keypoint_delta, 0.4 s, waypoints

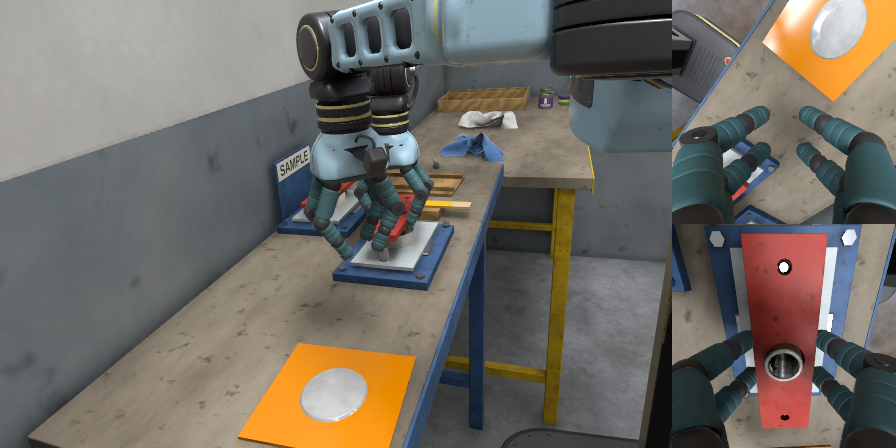R 68 300 783, 0 100 0, 93 -1 -38, 45, tips 19 -30 130, 19 32 131, -19 31 131, -19 -30 131. L 0 244 560, 1 100 0, -95 1 -32, 23, tips 19 20 131, 19 -20 131, -19 -20 131, -19 20 131. Base. Camera 378, -4 37 93, 100 10 0

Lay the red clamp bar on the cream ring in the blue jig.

R498515499517500494490499506t500521494i500467488m500466487r500532488 L500500500496500499505500502t500500501i500500500m500500500r500500500
